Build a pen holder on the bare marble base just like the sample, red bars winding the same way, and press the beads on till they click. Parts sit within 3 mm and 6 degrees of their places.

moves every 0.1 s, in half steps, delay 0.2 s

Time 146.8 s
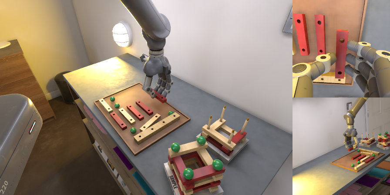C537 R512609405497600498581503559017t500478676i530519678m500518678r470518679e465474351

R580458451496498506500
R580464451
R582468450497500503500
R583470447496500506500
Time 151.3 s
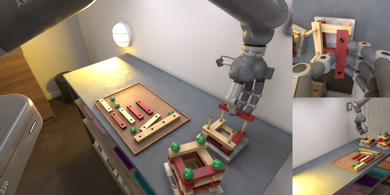C537 R575598359492598483579517560017t500478676i530519678m500518678r470518678e498496331

R497504492514500497500
R490506491516500486500
R489500493514500485500
R493498498507500491500
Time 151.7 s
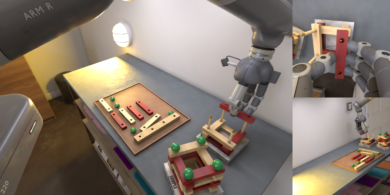C537 R575599358490599491578513561017t500478676i530519678m500518678r470518678e498490326

hold
hold
hold
R499506496506500494500
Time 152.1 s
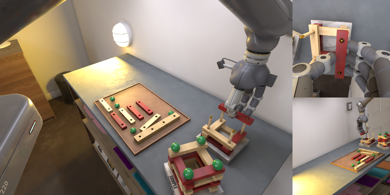C537 R574600358496600496579506561017t500478676i530519678m500518678r470518678e496485325

R499516496511500488500
R497522497509500490500
R498530501
R500544500500500500500
